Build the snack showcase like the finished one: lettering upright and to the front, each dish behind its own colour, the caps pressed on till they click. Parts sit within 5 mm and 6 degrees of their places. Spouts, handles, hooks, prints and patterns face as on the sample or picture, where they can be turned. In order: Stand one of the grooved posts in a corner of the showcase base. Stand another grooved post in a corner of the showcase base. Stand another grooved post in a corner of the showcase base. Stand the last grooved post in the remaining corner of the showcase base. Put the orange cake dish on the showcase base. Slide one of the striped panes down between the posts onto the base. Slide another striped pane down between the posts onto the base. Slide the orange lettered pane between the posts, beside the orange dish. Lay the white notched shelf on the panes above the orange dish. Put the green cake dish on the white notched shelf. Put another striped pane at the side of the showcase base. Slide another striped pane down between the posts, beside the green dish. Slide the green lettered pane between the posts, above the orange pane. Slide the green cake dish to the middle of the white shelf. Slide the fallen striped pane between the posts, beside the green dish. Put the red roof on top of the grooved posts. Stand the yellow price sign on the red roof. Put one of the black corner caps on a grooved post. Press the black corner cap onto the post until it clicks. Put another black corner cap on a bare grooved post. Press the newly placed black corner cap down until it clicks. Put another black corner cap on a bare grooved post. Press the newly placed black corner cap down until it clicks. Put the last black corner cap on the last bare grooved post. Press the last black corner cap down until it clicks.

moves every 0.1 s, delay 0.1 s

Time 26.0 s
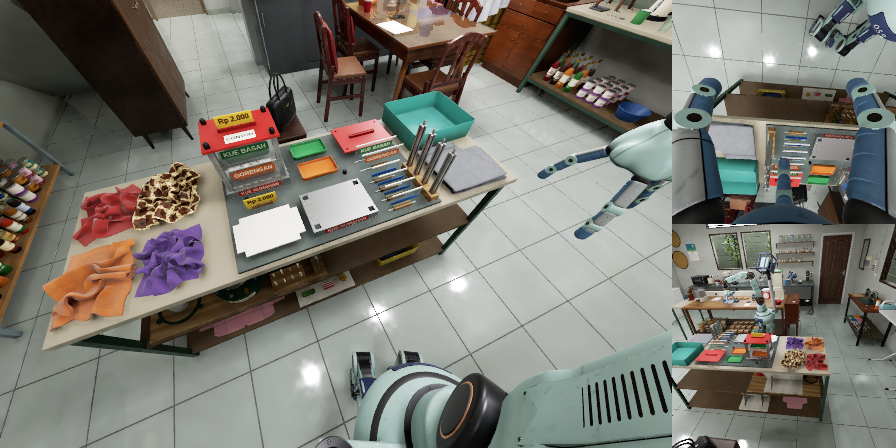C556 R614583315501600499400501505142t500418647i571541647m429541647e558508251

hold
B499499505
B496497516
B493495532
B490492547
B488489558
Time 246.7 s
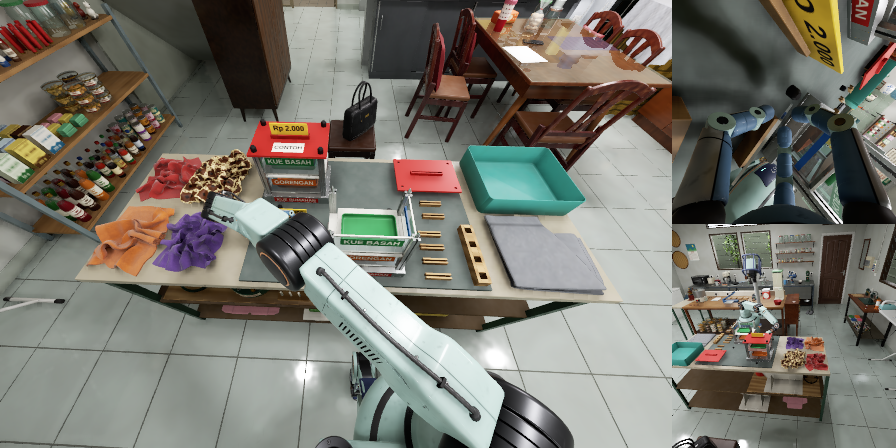C556 R464663351572568515568426505026t500478646i518510646m483510646e481586293

R500500497500504498500
R500501494499507497500
R500501491498509496500
R500500489498510496500
R500500486499507496500
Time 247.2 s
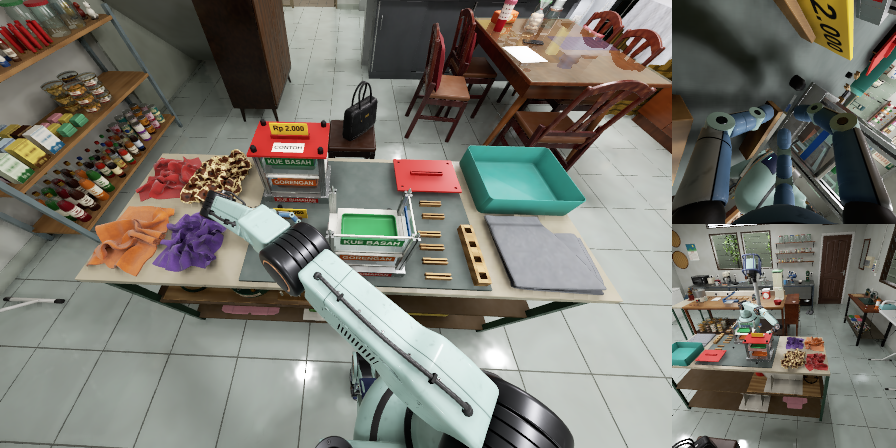C556 R464663347577564504564423498027t500478646i519511646m482511646e480597292

R500501484499503497500
R500501483499500497500
R500501483500500497500
R500501485500500498500
R501501488500500498500
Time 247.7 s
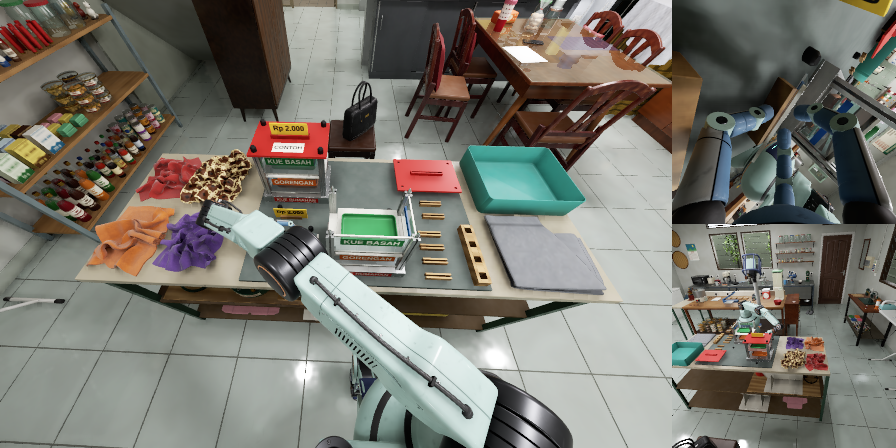C556 R464663337580559501559420497028t500478646i519511646m482511646e478592290

R500500493
hold
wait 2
Rt500504500i497498500m504498500
hold
Rt500504500i496498500m504498500
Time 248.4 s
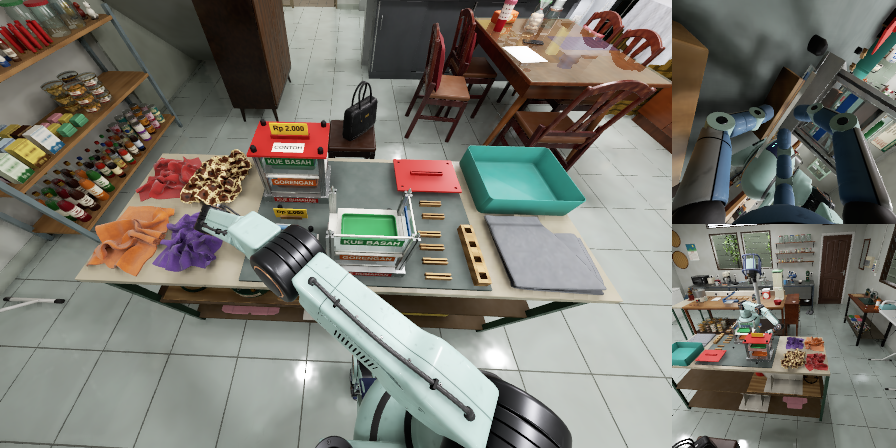C556 R464663336581559501559419497025t500480646i518510646m483510646e478591290

Rt500504500i496498500m504497500
Rt500504500i496498500m504497500
Rt500504500i496498500m504497500
Rt500504500i496498500m504498500
Rt500504500i496498500m504498500
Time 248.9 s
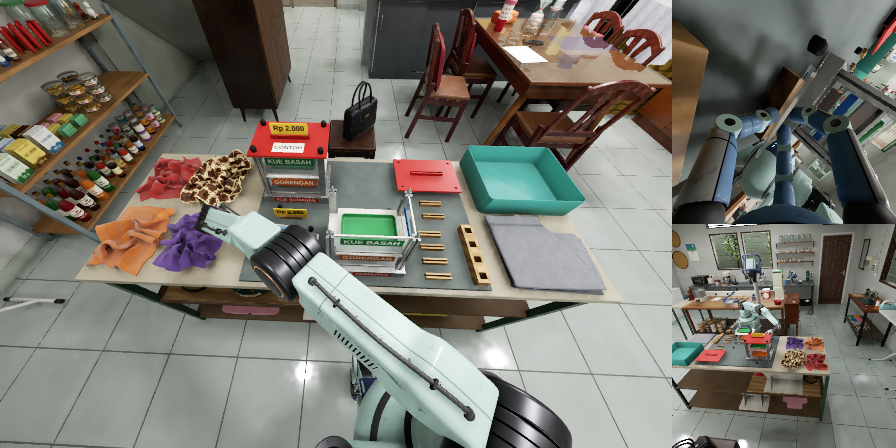C556 R464663336581559501559419497011t500486646i512507646m489506647e478591290

Rt500504500i496497500m504498500
Rt500500501i496497500m505497500
Rt500499500i496497500m505497500
Rt500502499i499499499m502498499
Rt500510495i490494493m510493492
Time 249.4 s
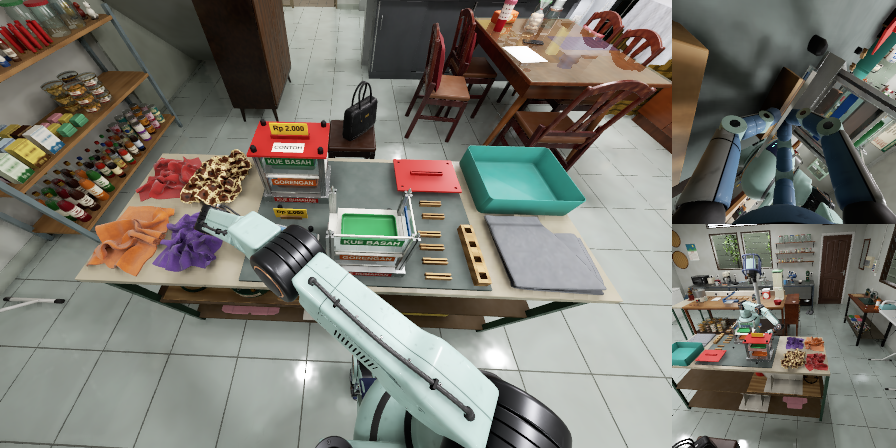C556 R464663336581559501559419497005t500486647i508505647m493505648e478591290

Rt500518491i481489486m519488485
Rt500522487i475486480m525485479
Ri477486481m523485480
Rt500521487i477486481m523485480
hold
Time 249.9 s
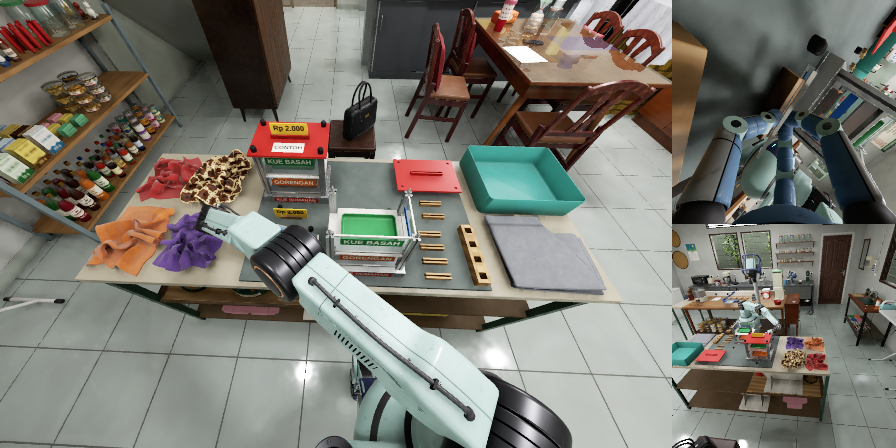C556 R464663336581559501559419497000t500490646i506504645m495505646e478591290

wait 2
R502497500500500504500
R504494500499500508500
R507489501499500512500
R510486501499500516500
R512483501500500518500
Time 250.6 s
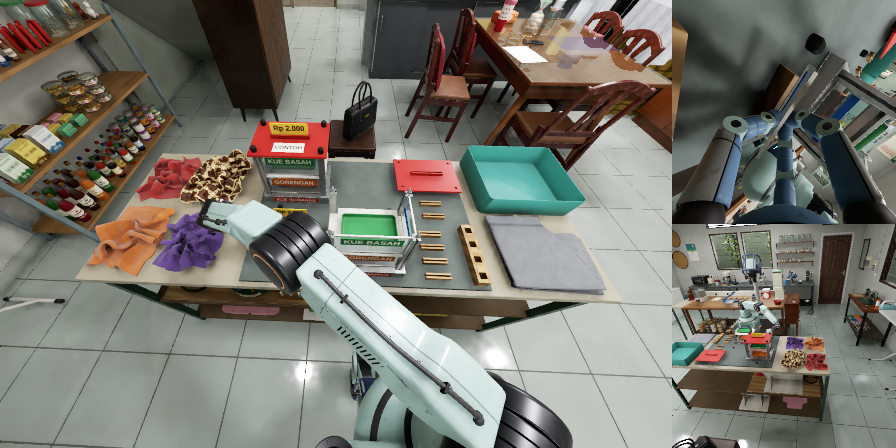C556 R467659336570571501571430499000t500490646i505504645m495504646e484573291

R512482501500500518500
R510484500500501517500
R509485500500501516500
R508486501499500517500
R509486501499500518500
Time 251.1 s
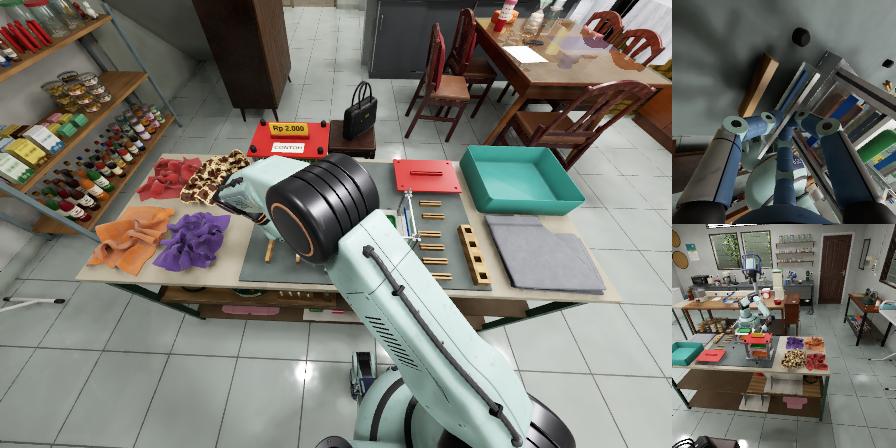C556 R472653336547588501588453498000t500490646i505504645m495504645e499548289

R508485501500500518500
R507485501500500517500
R506486501499500517500
R504486501499500516500
R503487501500500514500
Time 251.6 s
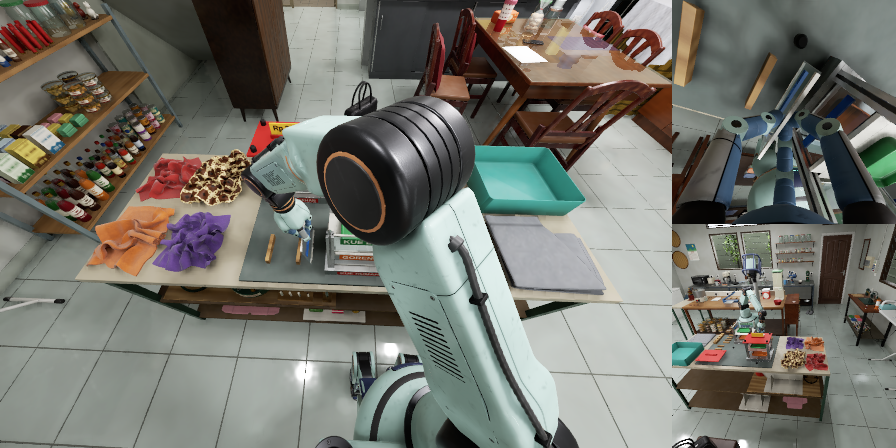C556 R475645336516599500599484499000t500490646i505504645m495504645e514532285

R503490500500500510500
R501493500500501507500
R500496501500501504500
R501498500499500502500
R501498500499500502500
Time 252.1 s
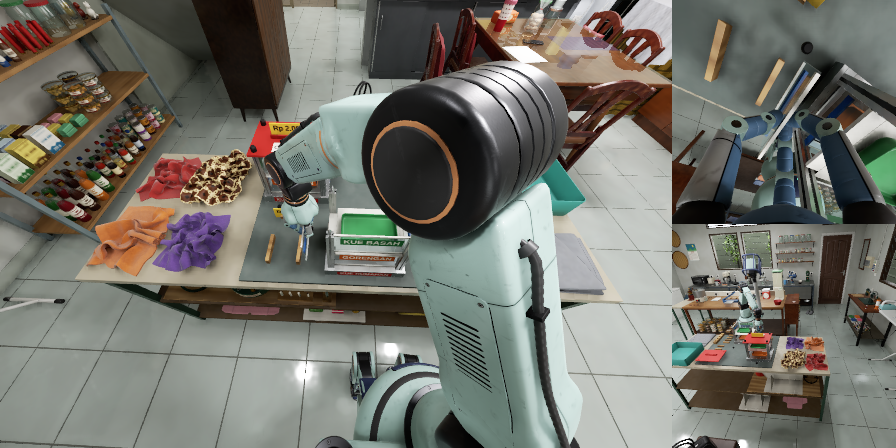C556 R475641336501600500600499498000t500490646i505504645m495504645e519528283

R500499500500500501500
hold
hold
hold
hold
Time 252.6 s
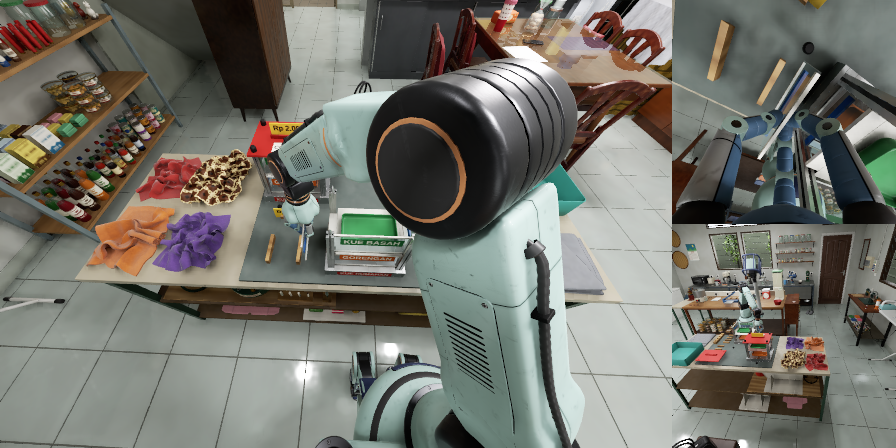C556 R475641336500600500600500498000t500490646i505504645m495504645e520528283

R503492500
R506483500
R510472500500500501500
R513461500
R515453499500501501500
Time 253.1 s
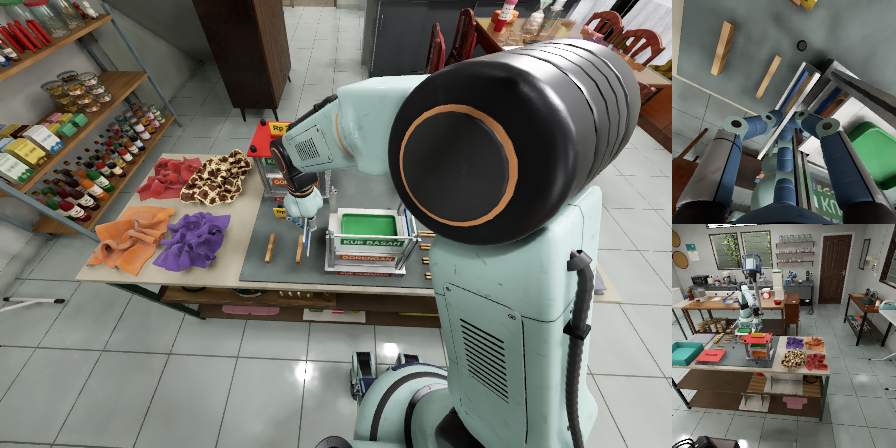C556 R479630336499600500600501498000t500490646i505504645m495504645e525522278

R516449499
R517447500
R517449500500501501500
R516453500
R516458499
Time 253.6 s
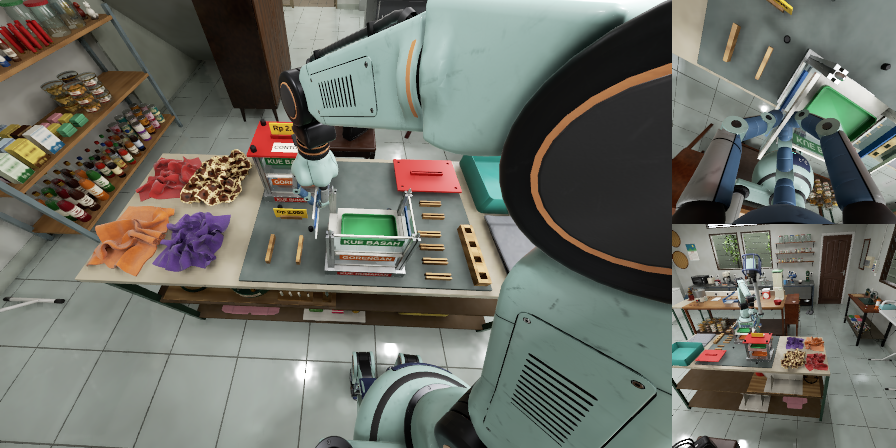C556 R488602336497600501600503497000t500490646i505504645m495504645e535514267

R515468499500500500500
R512480500
R510489501
R508495500500501500500
R505498500
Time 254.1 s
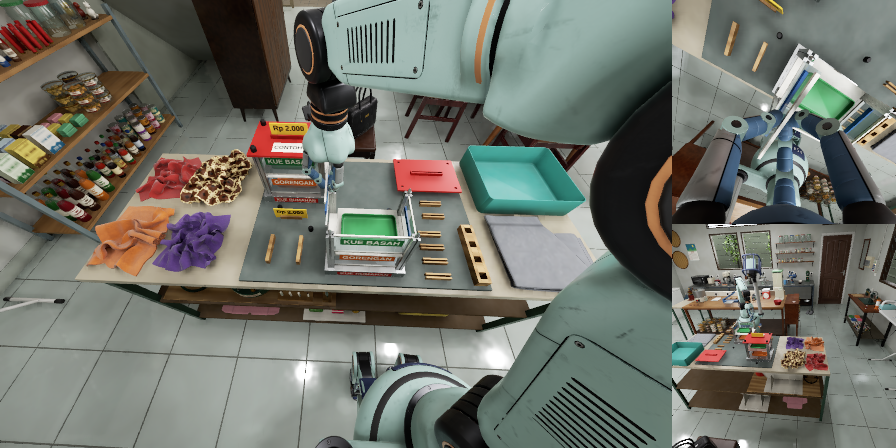C556 R495591336496600501600504496000t500490646i505504645m495504645e539511262

R503500500
hold
hold
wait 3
R501507500501500500500
R502514500
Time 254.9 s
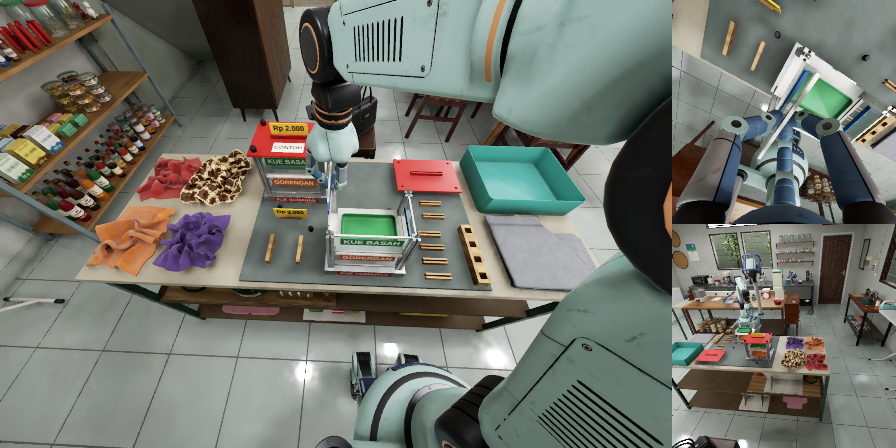C556 R495592336496600501600504496000t500490646i505504645m495504645e540511262

R502515500
R501514501
R500512500
R500509500
R500505500
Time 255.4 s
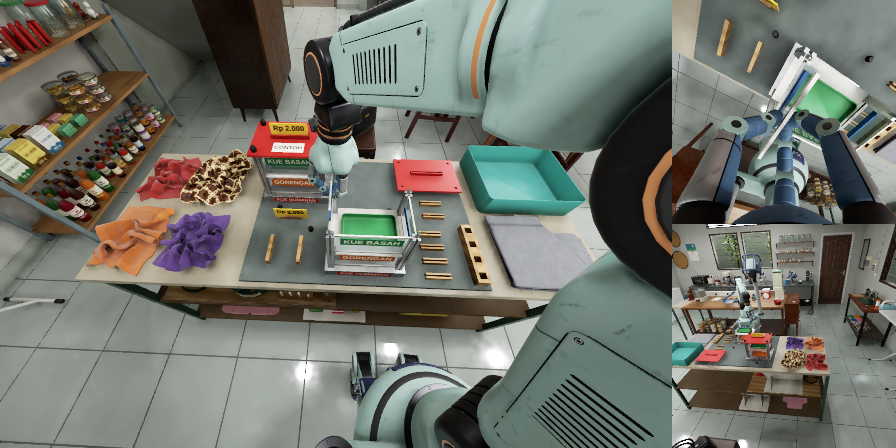C556 R496599336496600502600504496000t500490646i505504645m495504645e539512263

hold
hold
hold
R500506500
R500513500
R500522500
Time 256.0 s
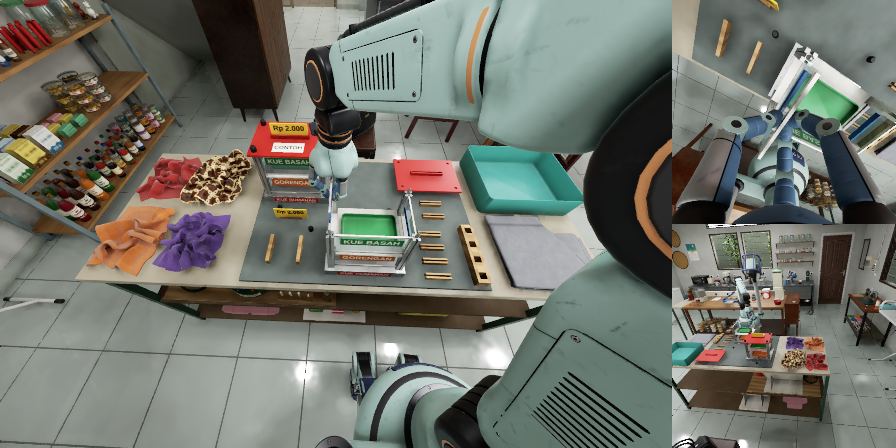C556 R496603336496600502600504496000t500490646i505504645m495504645e539512264

R500529500
R500530500
R500526500
R501520500
R501515500
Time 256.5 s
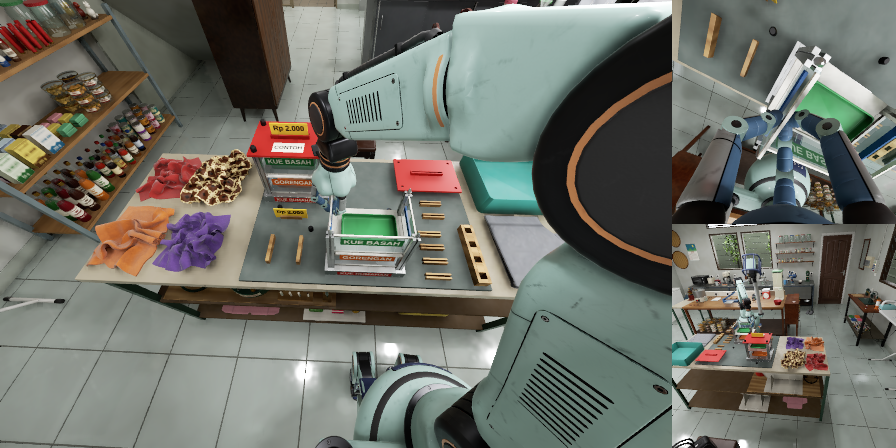C556 R496617336496600501600504496000t500490646i505504645m495504645e536515269

R500511500
R500509499
hold
R500501500
hold
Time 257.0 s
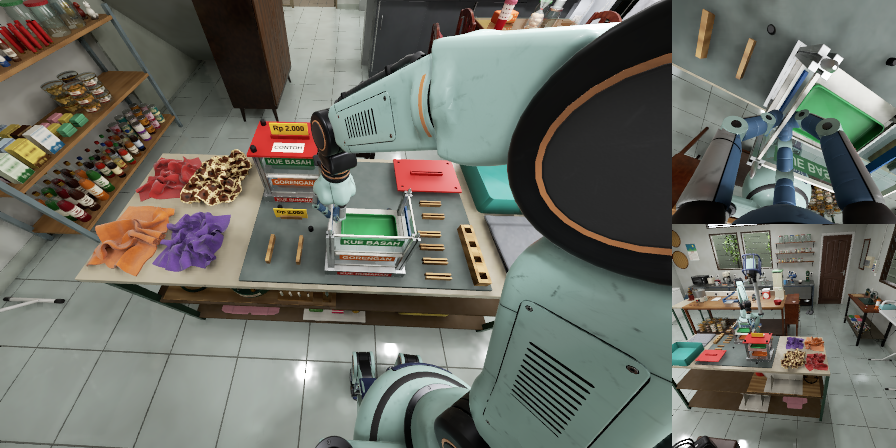C556 R496621336496600502600504496000t500491646i505504645m495504645e536515270

hold
R500501500500500499500t500515491i483489487m518488486
Rt500505497i494496496m507496496
Rt500499500i501501500m499501500
Rt500497500i503502500m497502500
Rt500495500i504502500m496502500
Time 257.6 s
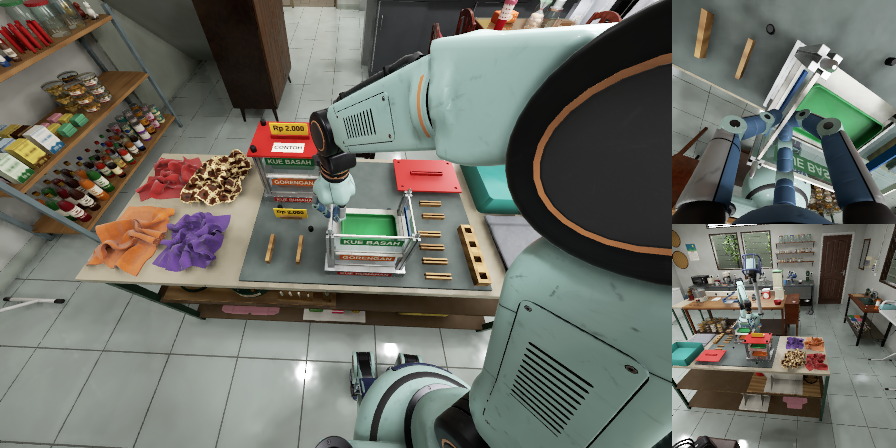C556 R496621336497600502600503496004t500488646i507506645m493506646e536516270

Rt500490500i508504500m491504500
Ri508504501m491504500
Rt500496501m492503501
Ri504501501
hold
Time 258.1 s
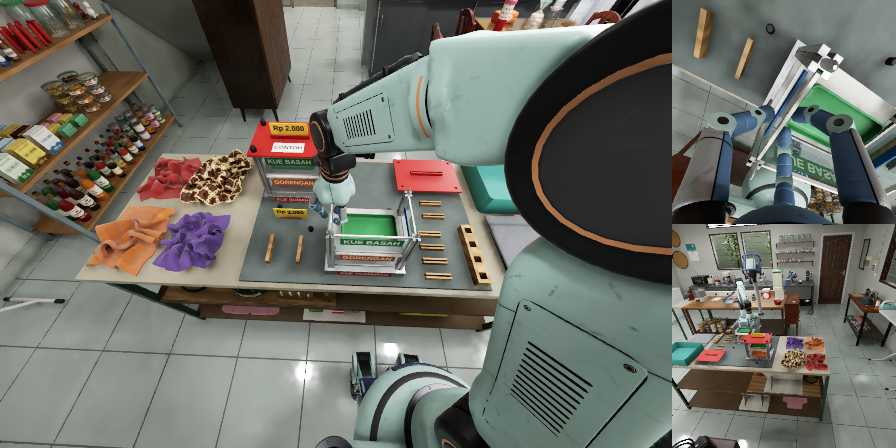C556 R496621336497600502600503496023t500480647i516510646m483510646e536516270

hold
hold
R500492500t500492500i508505500m493504500
R500484500
R501480502
R504480504500498500500
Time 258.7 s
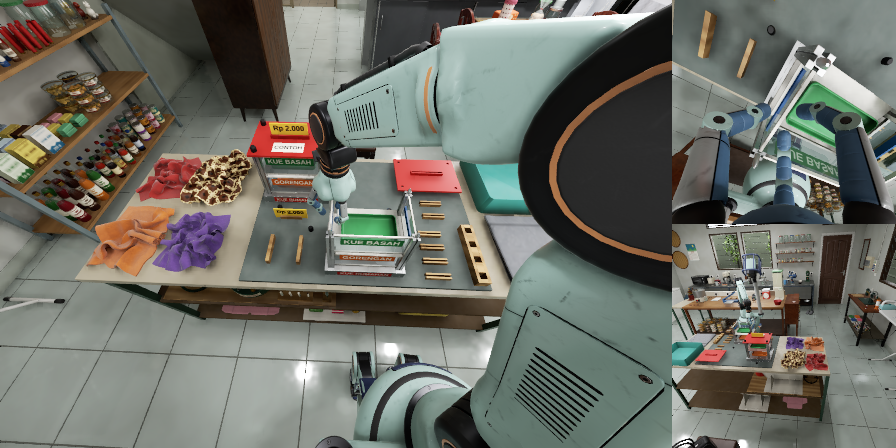C556 R496616336497600502600503496038t500473647i523514646m477513647e537514269

R510486509501494499500
R516494514501490498500
R525501522501488498500
R532506528502487498500
R537510532502485498500
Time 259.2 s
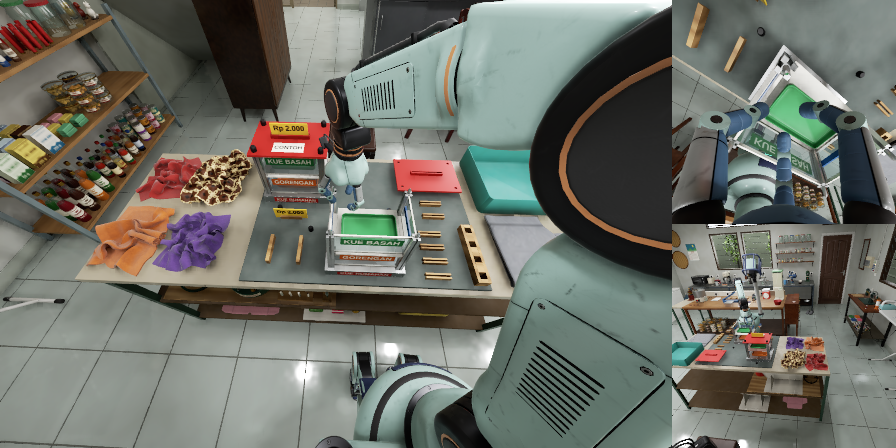C556 R507613346499600503599500514040t500472647i524514646m476514647e539515271

R539513533502484497500
R539514534502483497500
R539514534502483496500
R540514534503483496500
R539514534503483497500
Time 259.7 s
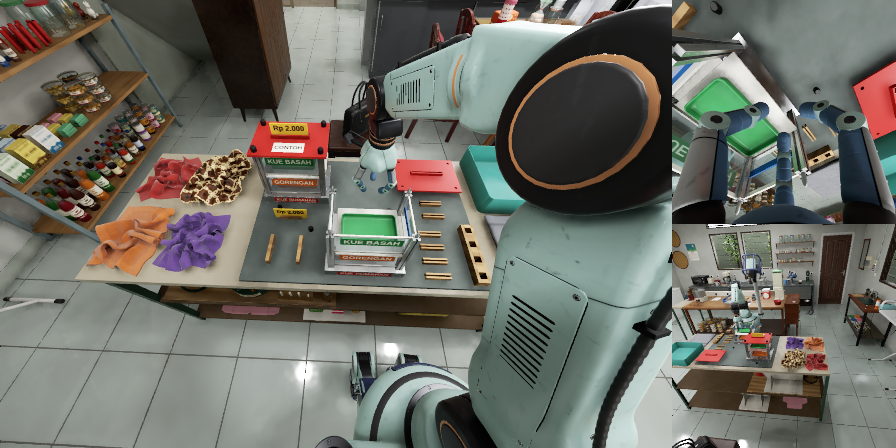C556 R528620364503600506590495544040t500472647i524514646m476514647e543522283

R540514534502482497500
R539514533502482496500
R539514533503483496500
R539514533503483497500
R540514534503482497500
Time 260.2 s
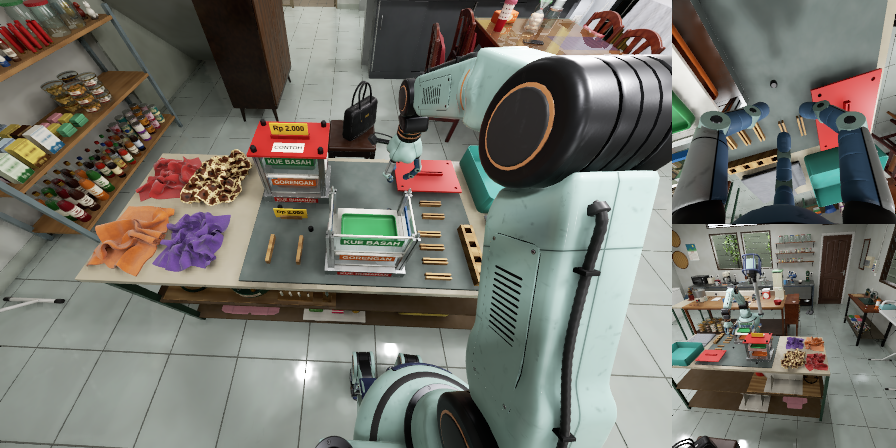C556 R552628385505599512567488573040t500472647i524514646m476514647e549533296

R539514534503482497500
R538514533502483497500
R539514533502483496500
R539514534503483496500
R539515534503483497500
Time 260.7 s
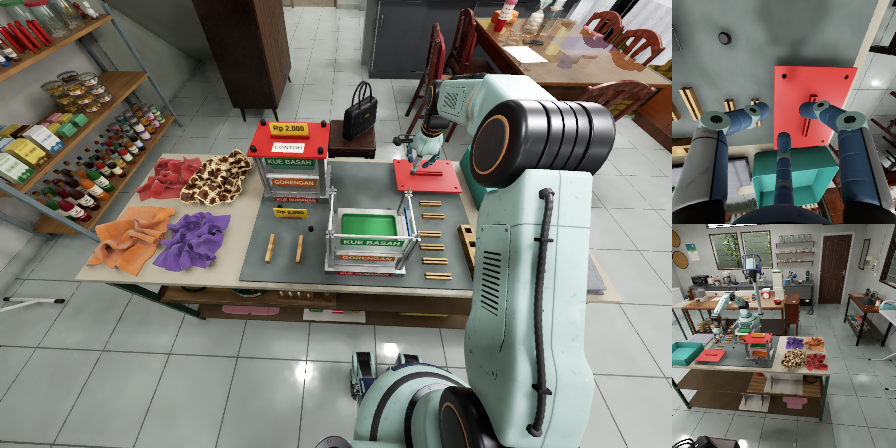C556 R574636403506598517539482590040t500472647i524514646m476514647e559549309

R539516533503484497500
R536516532502486497500
R532517528502486497500
R524517521502487498500
R516515513502489498500
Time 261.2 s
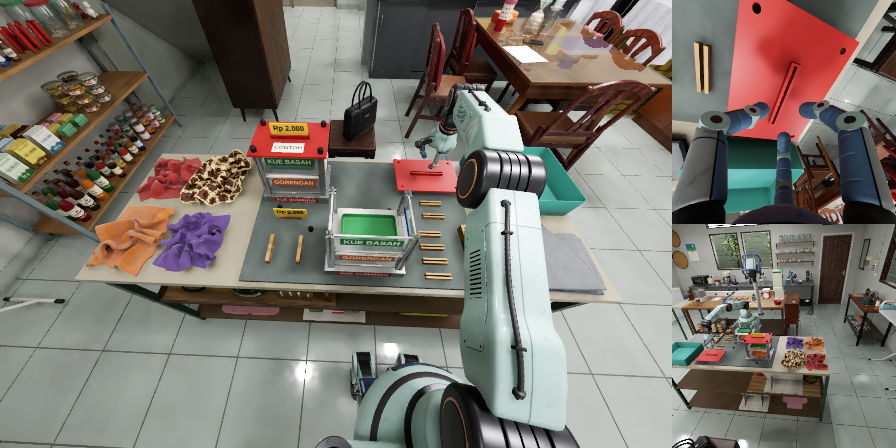C556 R590645418505598520514479597040t500472647i524514646m476514647e569579319

R508513507502491498500
R503508504502494499500
R502505503501496499500
R501503501
R500503500500499500500
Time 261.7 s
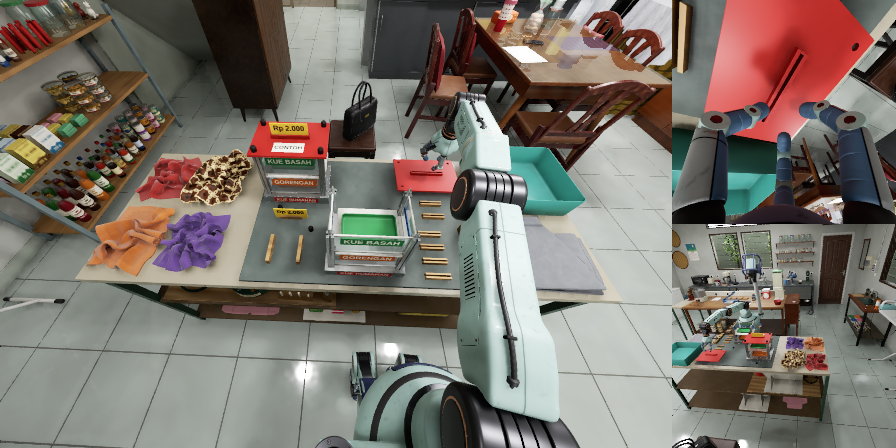C556 R592648419505597523505477597040t500472647i524514646m476514647e570586320

hold
hold
hold
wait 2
R498507502501500500500
R496514504501499500500
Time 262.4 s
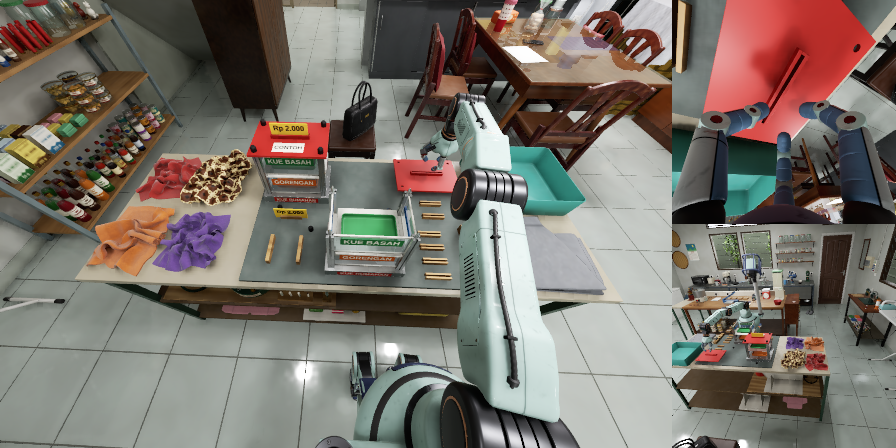C556 R592650420505597523504477597040t500472647i524514646m476514647e570585320

R496518504
R498520502
R499519500501500500500
R500514500
R500507500
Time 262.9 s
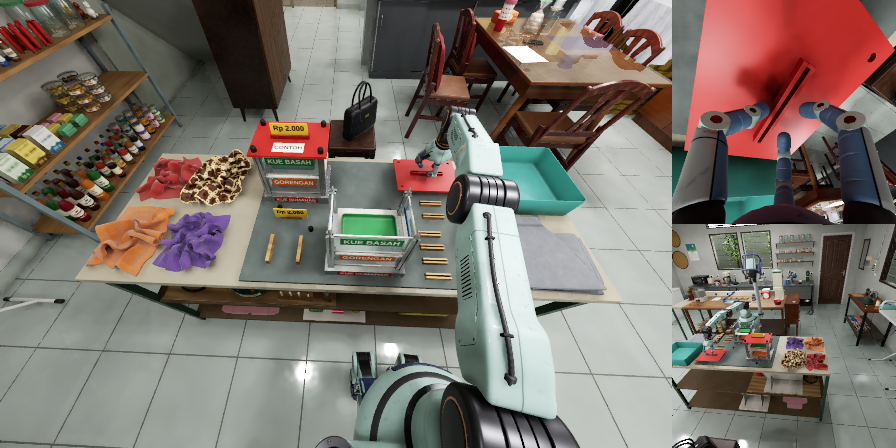C556 R591660421505597524503476597040t500472647i524514646m476514647e570589321

hold
hold
R500500495497500500500
R500500490495500501500
R500501487494500501500
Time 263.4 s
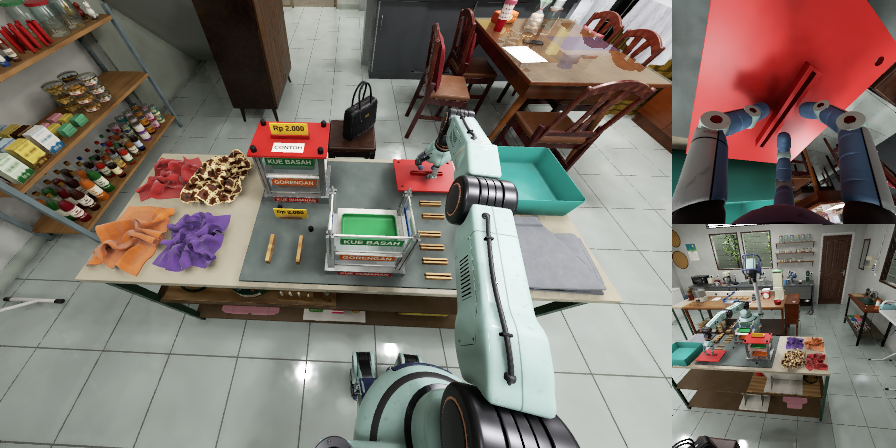C556 R591660418504598521503479598040t500472647i524515646m476514647e570590321

R500501485493500501500
R499502485493500501500i500499500
R499503485494500501500
R500503484493500502500
R500504484493500502500i500498501m499499501
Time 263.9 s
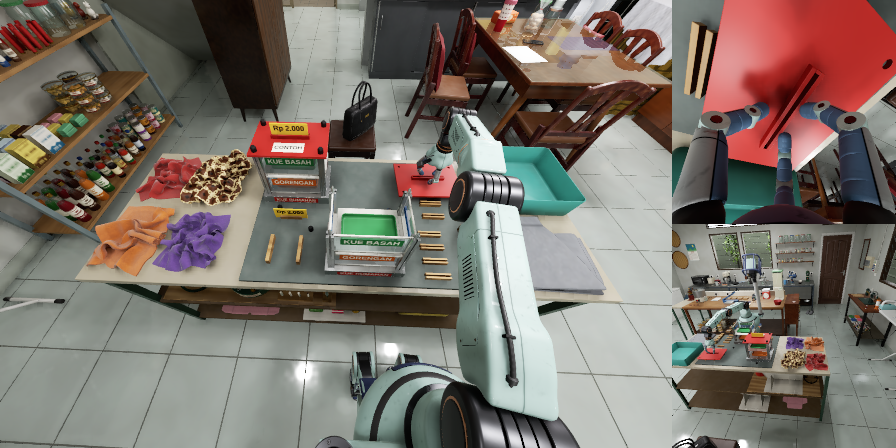C556 R590661409502600508504492600040t500472647i524515646m476515646e571587321

R500504485494500501500
R499501488495500501500m499499500
R499500493
hold
R500500500499500500500i500500499m501500500
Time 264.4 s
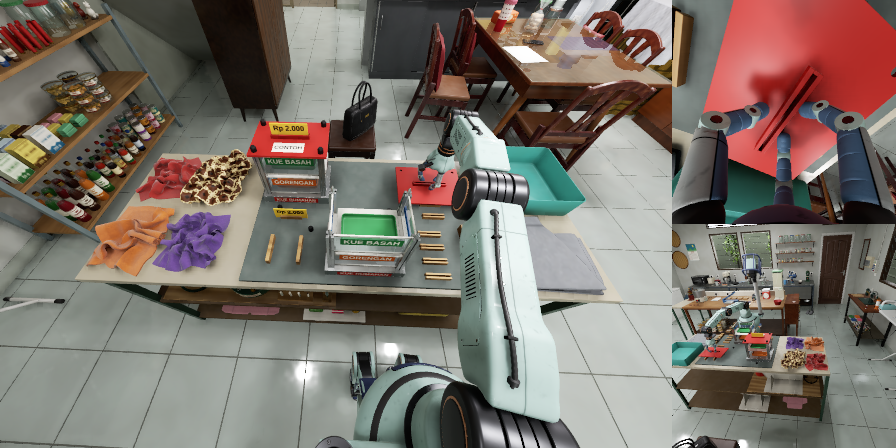C556 R590661405501600502504498600040t500472647i524513647m475514647e571585320

hold
hold
Rt500507500i494497500m505497500
R501500501t500513500i490494500m511493500
Rt500513500i490494500m511493500
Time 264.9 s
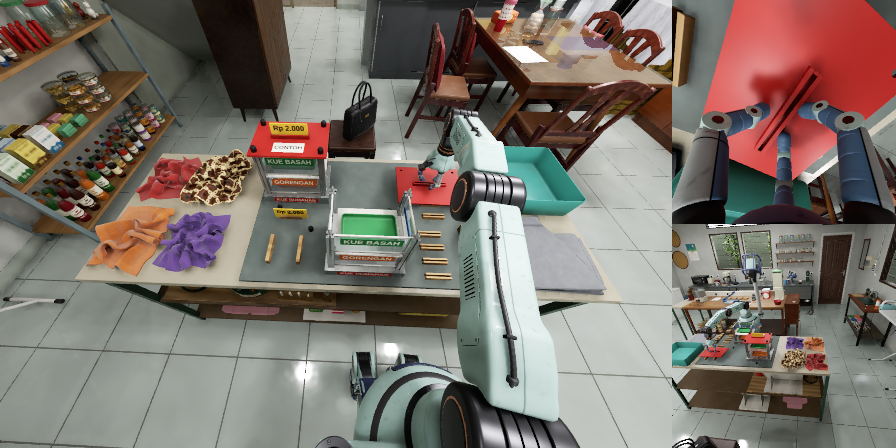C556 R590661405501600501504498600030t500478647i520512647m479512647e571587321

R500501501t500509500i489494500m511494500
R500501501t500500499i495496499m501499499
Ri494495499
R500501501t500512495i492493495m510493494
Rt500525489i479486486m524485485
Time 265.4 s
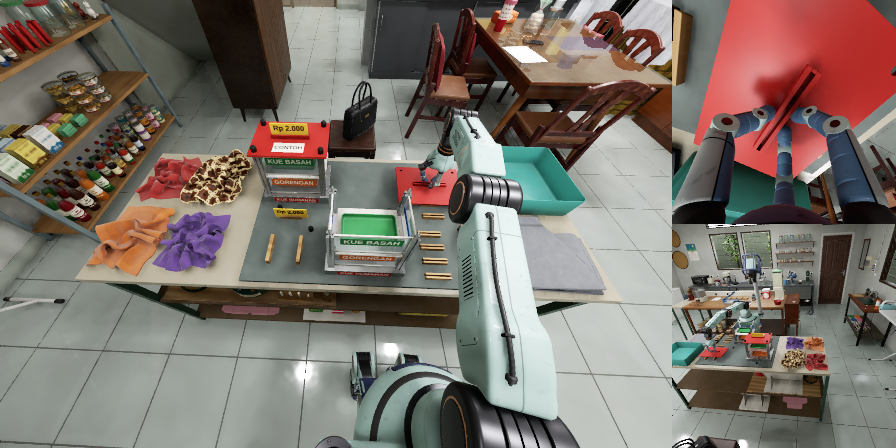C556 R590661406501600501504499600018t500480647i512509647m486509646e571590321

R500500501t500534480i468480471m535479472
Rt500535477i469478469m531477471
Ri474477473m526477474
Rt500534478i473478472m528478472
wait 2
R500494498
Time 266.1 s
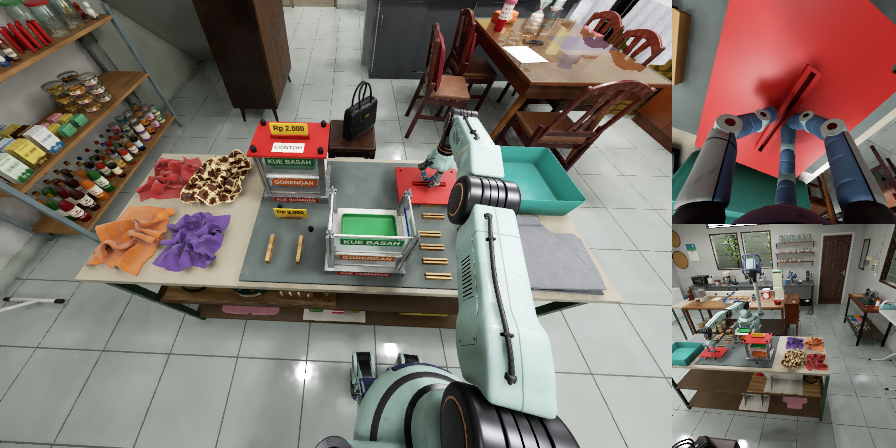C556 R590661406501600501504499600009t500483647i506509644m495509644e571590321

R499487496t500533478
R498477494
R498471491499500501500
R499463488
R499456485499500500500
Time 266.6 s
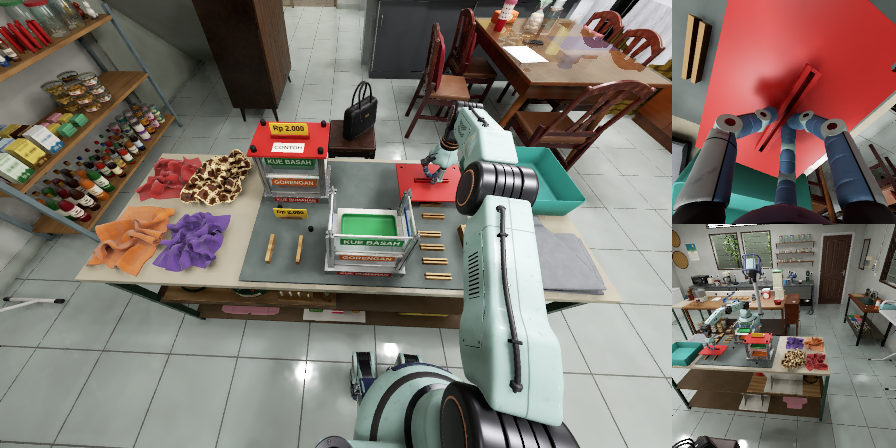C556 R589649402500600501504499600009t500484647i506509644m495509644e570574318

R499449482
R497447481
R494447480
R489450479
R481452477
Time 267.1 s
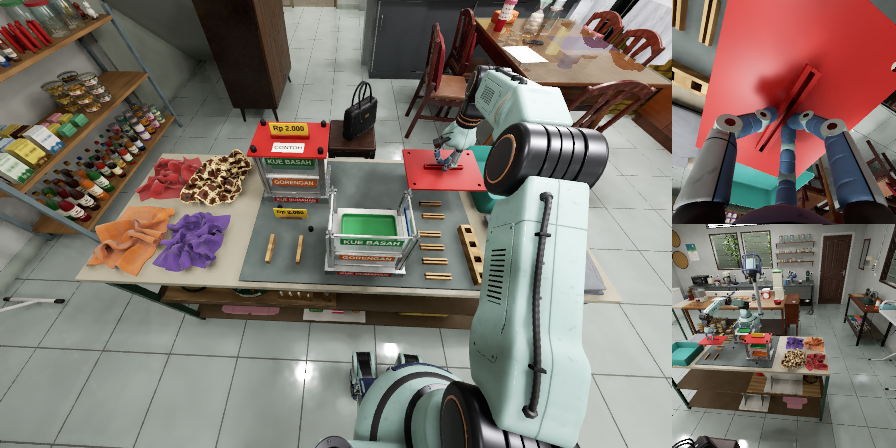C556 R588624392500600501504499600009t500484647i506509644m496509644e567549307

R474455475
R468462475
R463467475
R458474475
R454479475
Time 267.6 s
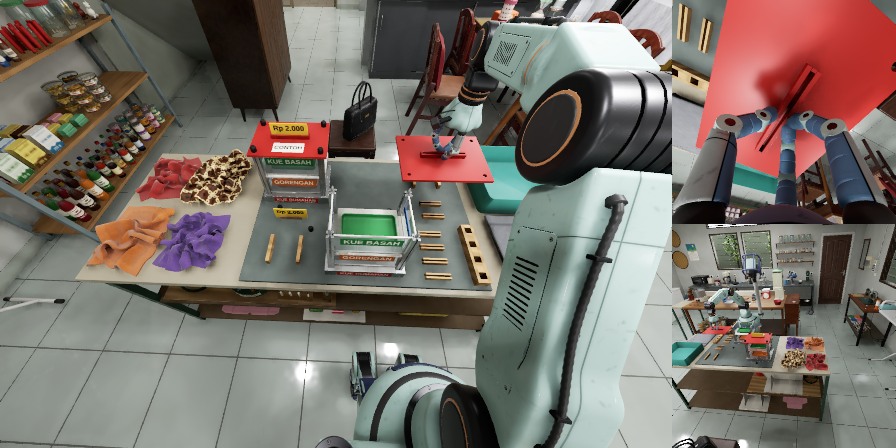C556 R571604378500600501504499600009t500484647i506509644m496509644e557529292

R453483475
R451484475
R450486476
R451490476
R453497477499500501500
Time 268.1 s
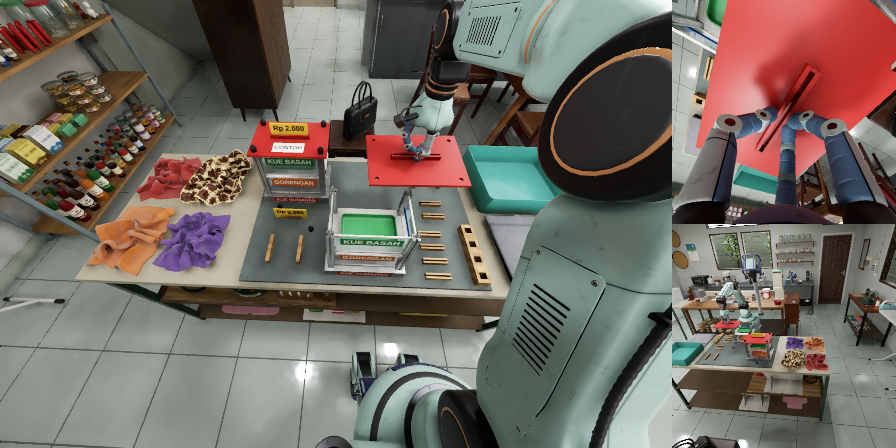C556 R545595365501600501504499600009t500484647i506509644m496509644e548519278

R459503479
R470510485
R481513491
R491512496
R497509498
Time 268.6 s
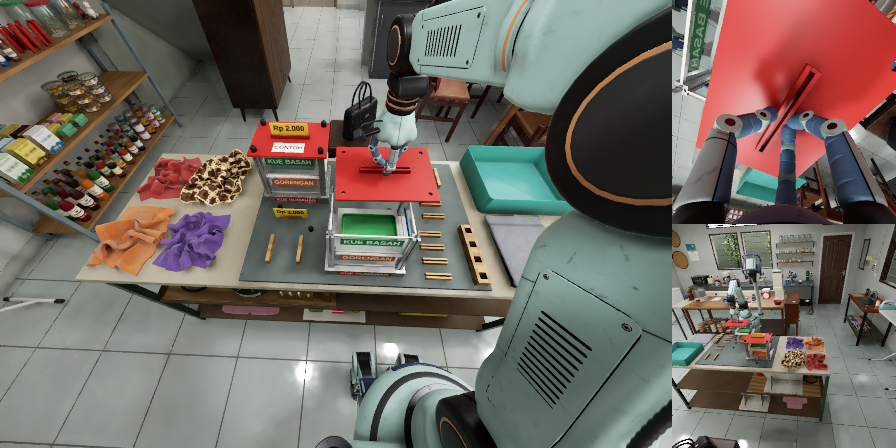C556 R528600356500600500504500600009t500484647i506509644m496509644e544517274

R500506500
R500503500
R500501500
hold
hold
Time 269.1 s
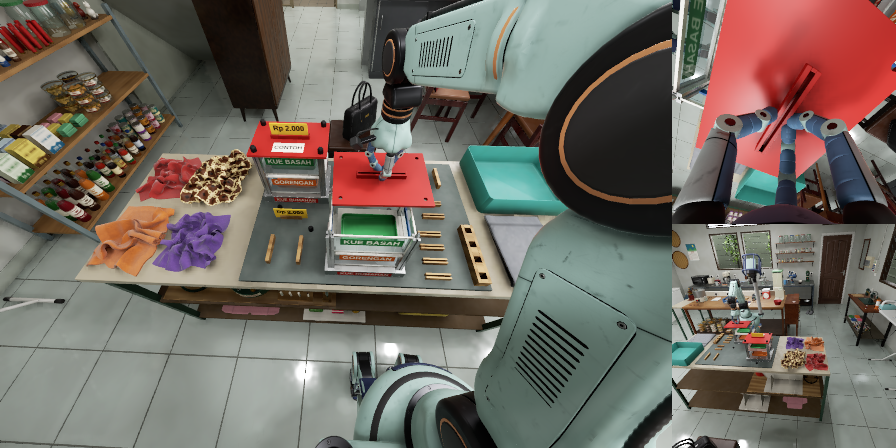C556 R528602356500600500504500600009t500484647i506509644m496509644e544517275

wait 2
R498499493499500500500
R496499485
R492499475498501500500
R489500467497501500500
R489501466497501499500
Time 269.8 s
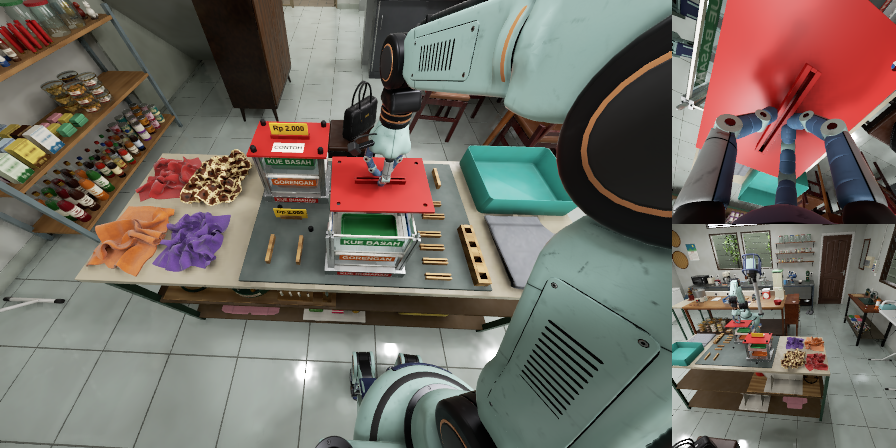C556 R525603348500600498504502600009t500484647i506509644m496509644e544514268

R491501470497501499500
R494505480
R497510489
R499511496
R500508500
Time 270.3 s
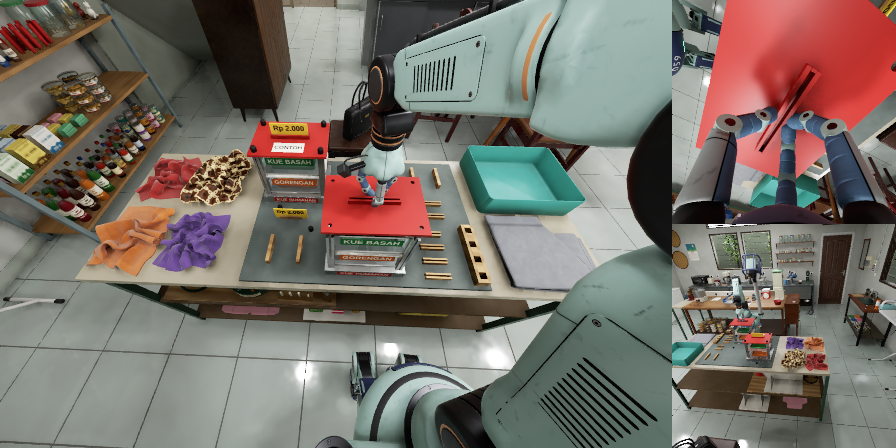C556 R522606336501600495505505600009t500484647i506509644m496509644e545511264

R500508500
R500509500
R500509500
R500508500
R500505500
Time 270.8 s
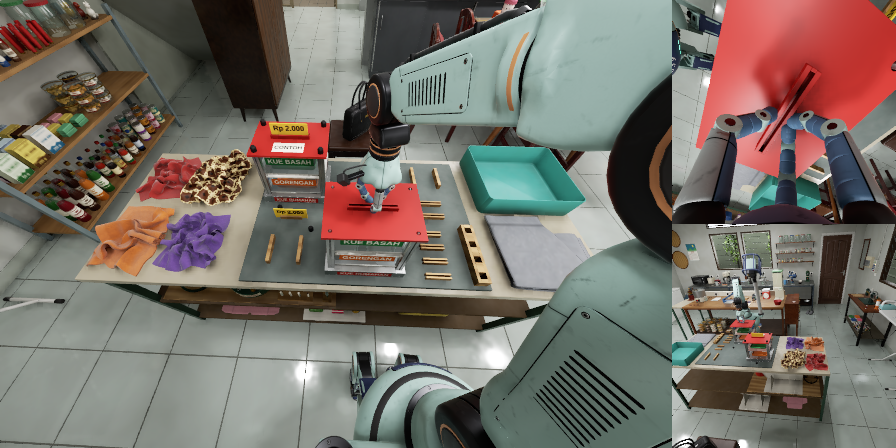C556 R521612336501600495505505600009t500484647i506509644m496509644e544512266

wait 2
R500500500t500526485i478483480m522483480
Rt500509496i492494495m508493495
Rt500499500i501500500m499500500
Rt500497500i503501500m497501500
Rt500495500i504502500m496502500
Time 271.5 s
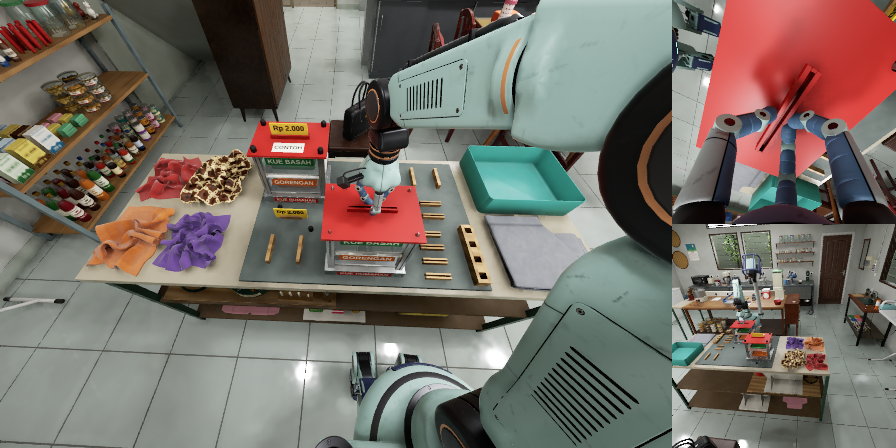C556 R521612336501600495505505600012t500481648i507510645m494510644e544512266

Rt500489499i512504501m487504501
Ri513503502m484504502
Rt500495499i511502502m487502502
Rt500501500i507501501
Rt500502500m497500501
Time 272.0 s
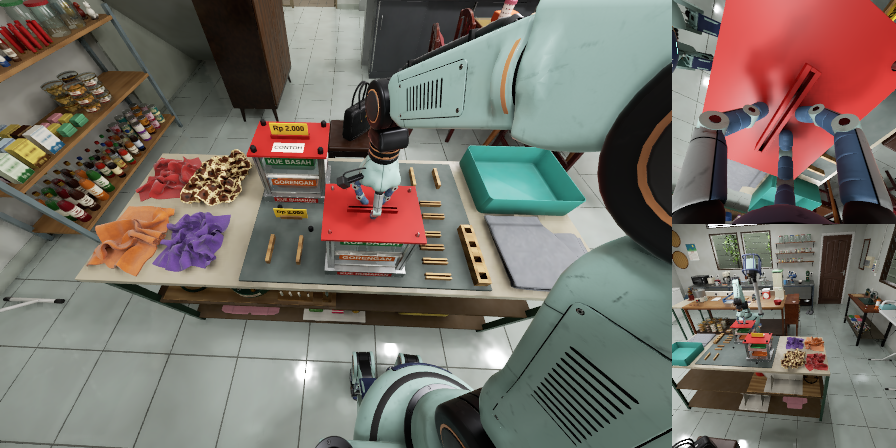C556 R521612336501600495505505600037t500472646i521513646m478514646e544512266

hold
R500499500
hold
R500497500
R500495500
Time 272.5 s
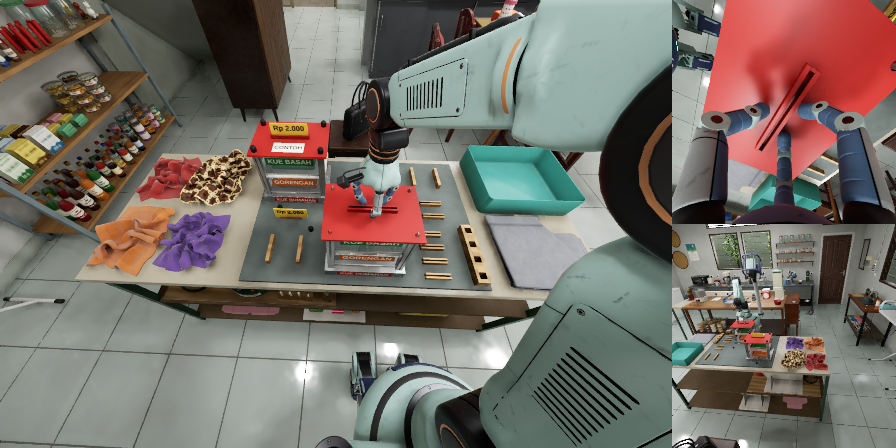C556 R521612336501600495505505600038t500473647i523514646m477514647e544512266

R500496500
hold
hold
R500492500t500501500m500499500
R499484500t500508497i490494496m510494496
